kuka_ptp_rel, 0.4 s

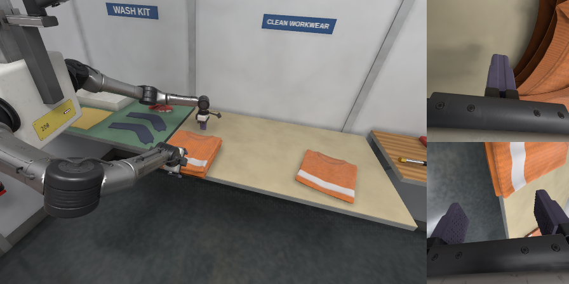R joints 86 25 -110 96 89 -30 -99, 537 15 961, 15 61 -78, 17 76 63, 94. L joints 49 40 -38 49 56 -85 -17, 604 502 861, 1 -4 -100, -23 -97 4, 0. Torso joints 394. Base. Camera 675 -665 1555, 0 82 -57, 100 3 5

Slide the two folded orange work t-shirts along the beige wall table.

R: PTP_REL {A1 -2.86, A2 1.31, A3 0.60, A4 0.68, A5 -2.73, A6 4.86, A7 0.47}
L: PTP_REL {A1 -5.06, A2 5.43, A3 6.88, A4 10.80, A5 6.84, A6 -2.30, A7 8.17}
